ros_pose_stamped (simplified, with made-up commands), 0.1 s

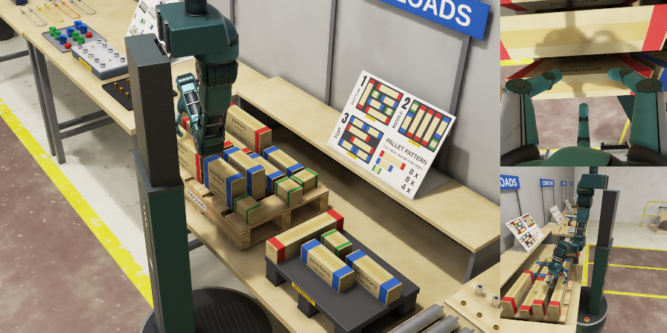R 92 431 261, 0 -1 -100, -29 -96 1, 78, tips 0 -46 153, 45 26 152, -38 22 152. Base. Camera -377 -1626 1520, 27 78 -56, 94 -33 -1
pose: {position: {x: 0.0917, y: 0.4306, z: 0.2606}, orientation: {x: 0.989, y: -0.148, z: 0.002, w: 0.004}}
gripper: {position: 0.0784}
thumb: {thumb_x: 0.0000, thumb_y: -0.0465, thumb_z: 0.1525}
index: {index_x: 0.0446, index_y: 0.0258, index_z: 0.1524}
middle: {middle_x: -0.0385, middle_y: 0.0222, middle_z: 0.1524}
base: {forward: 0.0000, left: 0.0000, turn_left: 0.000}

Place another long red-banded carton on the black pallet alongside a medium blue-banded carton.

pose: {position: {x: 0.0861, y: 0.4392, z: 0.2545}, orientation: {x: 0.992, y: -0.122, z: -0.001, w: -0.001}}
gripper: {position: 0.0783}
thumb: {thumb_x: 0.0000, thumb_y: -0.0467, thumb_z: 0.1525}
index: {index_x: 0.0441, index_y: 0.0260, index_z: 0.1524}
middle: {middle_x: -0.0381, middle_y: 0.0220, middle_z: 0.1525}
